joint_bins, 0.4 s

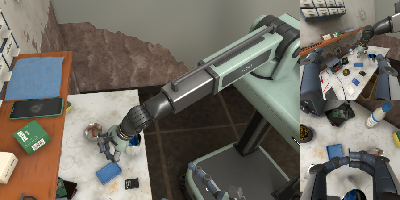R joints -5 79 124 -20 -53 96, 698 -179 107, 48 -23 -85, 5 -95 29, 0, tips 0 -8 129, 12 6 130, -12 6 130. L joints 20 79 8 87 -78 -28, 572 106 313, 52 -85 -9, -83 -47 -30, 126, tips 0 75 145, 12 -74 147, -12 -74 147. Torso joints 657. Camera 748 283 902, -29 -59 -76, -90 43 1

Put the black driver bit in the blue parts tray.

116 104 145 102 151 170 0 128 128 128 128 128 128 128 128 128 128 128 128 128 128 128 255 128 128 128 128 128 128 128 128 128 128
